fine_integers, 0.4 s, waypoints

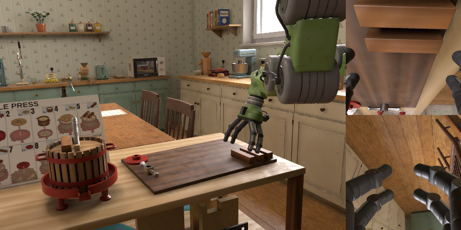R 548 -468 280, 36 -20 -91, 50 86 0, 26, tips 19 -21 146, 18 21 146, -18 21 147, -18 -21 146. L 458 -62 74, 8 39 -92, -98 20 0, 120, tips 18 68 146, 18 -68 146, -18 -68 147, -18 68 146. Base. Camera -209 774 413, 77 -60 -21, -62 -78 -4
54812,-46760,28026,7100,26311,-1475,2583,1868,-2091,14637,1842,2092,14645,-1842,2089,14660,-1842,-2100,14648,45765,-6239,7443,-17762,21685,3697,12021,1804,6815,14637,1842,-6806,14633,-1842,-6818,14693,-1842,6780,14645,0,0,0

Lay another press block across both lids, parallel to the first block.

54808,-46755,28027,7095,26309,-1494,2674,1869,-2066,14706,1842,2156,14714,-1842,2072,14657,-1842,-2109,14643,45874,-5492,4451,-17793,21705,3598,12063,1805,6826,14633,1842,-6815,14625,-1842,-6849,14677,-1842,6787,14638,-1,4,-2
